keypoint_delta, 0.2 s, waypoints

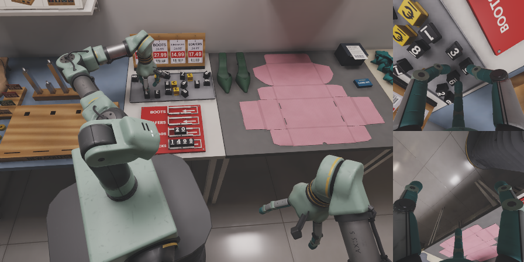R 286 660 185, 0 100 0, -39 0 92, 142, tips 0 -82 147, 71 41 147, -71 41 147. L -195 855 838, -1 100 -2, -4 -2 -100, 36, tips 0 26 146, 22 -13 147, -22 -13 147. Base. Camera 915, 3 83 56, 100 -4 0

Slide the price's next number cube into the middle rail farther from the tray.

R500500500501501500501500500 L476500531505500503499499503t500500500i499500500m500500500 B500500500
